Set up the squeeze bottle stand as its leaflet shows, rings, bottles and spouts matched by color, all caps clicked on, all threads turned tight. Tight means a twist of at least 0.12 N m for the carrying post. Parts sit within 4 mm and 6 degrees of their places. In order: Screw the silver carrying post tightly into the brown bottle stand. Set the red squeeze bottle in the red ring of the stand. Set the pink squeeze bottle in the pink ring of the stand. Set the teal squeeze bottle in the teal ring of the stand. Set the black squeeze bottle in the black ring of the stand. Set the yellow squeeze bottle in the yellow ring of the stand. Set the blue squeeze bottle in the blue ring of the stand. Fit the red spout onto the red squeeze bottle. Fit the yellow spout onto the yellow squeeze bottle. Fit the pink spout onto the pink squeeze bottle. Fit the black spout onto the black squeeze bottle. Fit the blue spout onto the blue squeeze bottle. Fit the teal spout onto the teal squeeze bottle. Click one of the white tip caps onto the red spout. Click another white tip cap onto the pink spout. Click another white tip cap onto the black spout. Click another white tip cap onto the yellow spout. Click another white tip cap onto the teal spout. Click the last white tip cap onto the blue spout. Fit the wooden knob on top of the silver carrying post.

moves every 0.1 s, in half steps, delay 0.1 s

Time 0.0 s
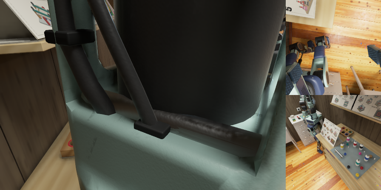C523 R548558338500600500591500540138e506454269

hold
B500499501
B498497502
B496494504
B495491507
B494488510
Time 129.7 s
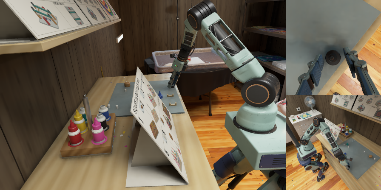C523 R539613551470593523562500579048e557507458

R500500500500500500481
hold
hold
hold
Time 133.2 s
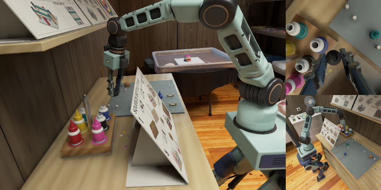C523 R459578447479596516559500581032e549500393

R451524414507496510500e499520448
R459524425506496511500e500520453
R467522442504498509500e503514463
R478514464503498508500
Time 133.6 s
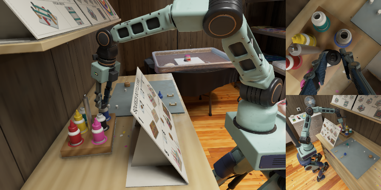C523 R449583430472594520557499582032e549504382

R486510478
R494506489
R498502497500500503500
hold
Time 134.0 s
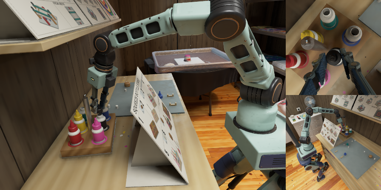C523 R446585425470593521557500582032e548506379

R501498502500500500500
hold
hold
R501510502500500500490
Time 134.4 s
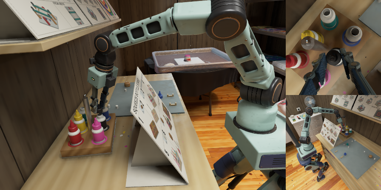C523 R446584425469593521557500582032e549505379

R503518500
R503522500
R502522499
R500520500
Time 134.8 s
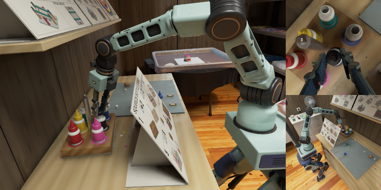C523 R447588425469593521557500582032e549506379

R500518500
R500518500
R500520500
R502528499
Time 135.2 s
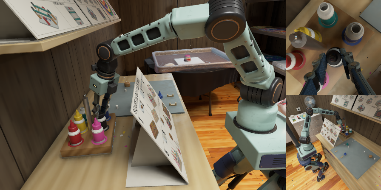C523 R447591425468592521557500582032e548506378

R502532499
R500532500
hold
hold
R502516499
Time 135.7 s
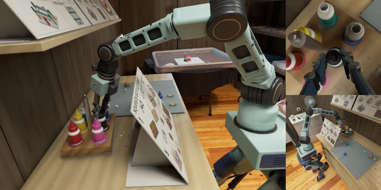C523 R447591425467592522557501582032e548506378

R500502497499500496510
R500500500
R500500500
hold
